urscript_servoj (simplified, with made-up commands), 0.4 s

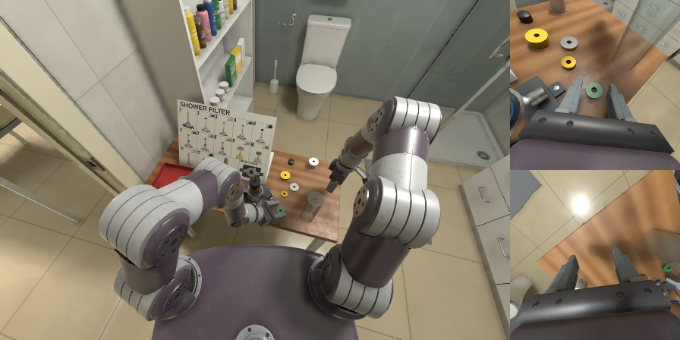R joints 19 32 32 90 0 26 -69, 432 -321 90, 0 0 -100, -77 64 0, 64. L joints -31 24 85 70 146 51 0, 346 -99 25, 34 -72 -61, -91 -42 -1, 46. Torso joints 727. Base. Head 0 56. Camera 14 -2 811, 56 0 -83, 0 -100 0
right: servoj([0.3399, 0.5635, 0.5526, 1.5725, 0.0008, 0.4489, -1.2127])
right: rq_move(82)
left: servoj([-0.5440, 0.4169, 1.4788, 1.2230, 2.5443, 0.8961, 0.0058])
left: rq_move(131)
set_torso([0.727])
set_base([0.000, 0.000, 0.0000])
set_head([-0.0017, 0.9777])

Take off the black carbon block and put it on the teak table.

left: servoj([-0.3896, 0.0759, 1.5317, 1.5693, 2.4799, 0.9379, -0.0382])
left: rq_move(82)
set_head([-0.0007, 0.9762])
